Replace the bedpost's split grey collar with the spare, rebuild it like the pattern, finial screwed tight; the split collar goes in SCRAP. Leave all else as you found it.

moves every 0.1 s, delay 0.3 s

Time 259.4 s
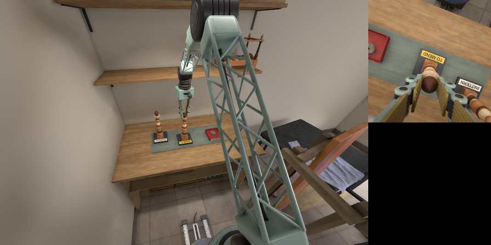C538 R503649467500600500408500460033e523495374

hold
hold
R500499500500501500537
hold
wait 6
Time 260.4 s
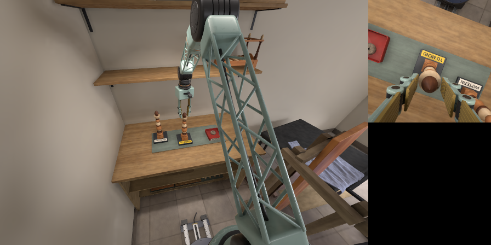C538 R503649467500600500408500460060e523495374

R501499498
R502498492
R504497485
R505496475
R507495466500500500530
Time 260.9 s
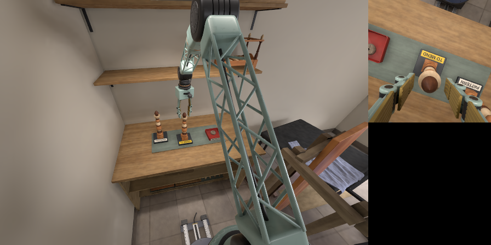C539 R503649466500600500408500460070e523494373

R509493457
R511493453
R511494452
R511495452
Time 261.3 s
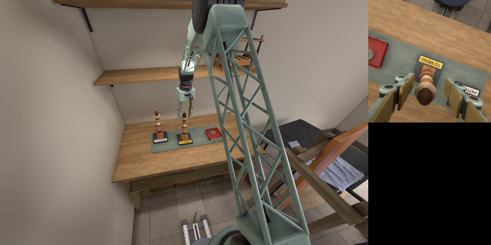C539 R505648457500600500408500461072e524488368

R509495457
R508496464
R506497475498500499500
R504499484
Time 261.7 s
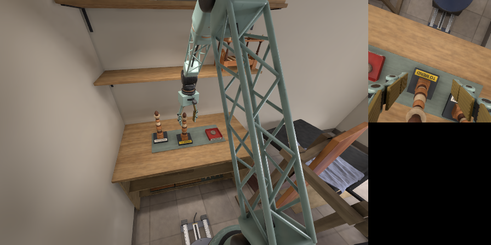C538 R509645437499600502408500461100e527476356

R501499493
hold
hold
hold
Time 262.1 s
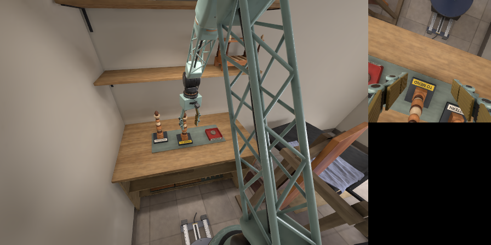C538 R512644426500600501408500461100e528470349

hold
hold
R500501500
hold
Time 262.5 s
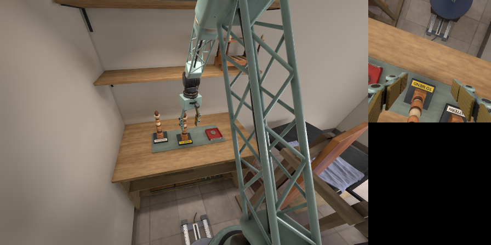C538 R512644425500600500408500461100e528470349

hold
hold
hold
hold
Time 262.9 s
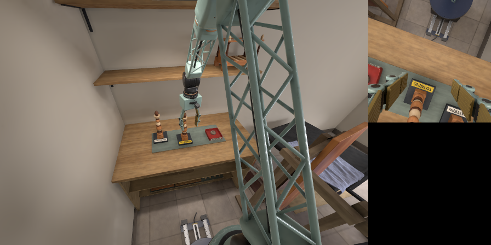C538 R512644425500600500408500461100e528471350

hold
hold
hold
hold
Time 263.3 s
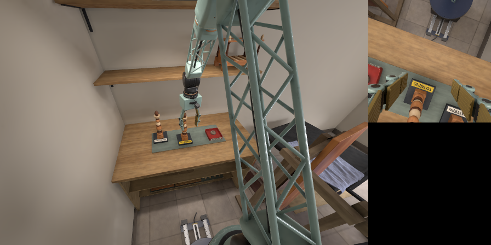C538 R512644425500600500408500461100e528471350

hold
hold
hold
hold
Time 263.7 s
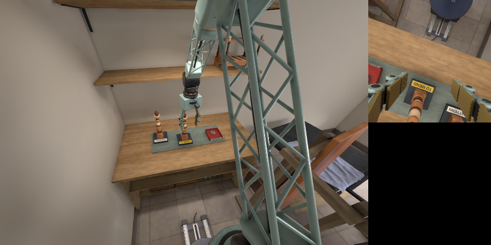C538 R512644425500600500408500461100e528471350

done
